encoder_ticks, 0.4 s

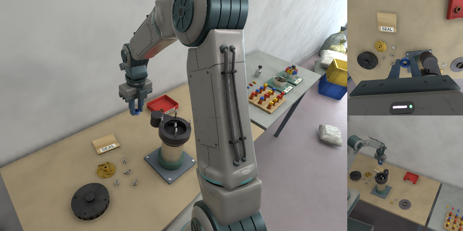R joints 28 28 9 103 -5 50 -11, 528 -178 1028, 0 1 -100, -9 -100 -1, 25. Torso joints 578. Base. Camera 65 210 1529, 45 -61 -65, -75 -66 10
2369,2364,2154,3216,1989,2615,1921,25,578,0,0,2048

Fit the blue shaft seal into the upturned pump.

2470,2239,2142,3317,2018,2641,1797,0,578,0,0,2048
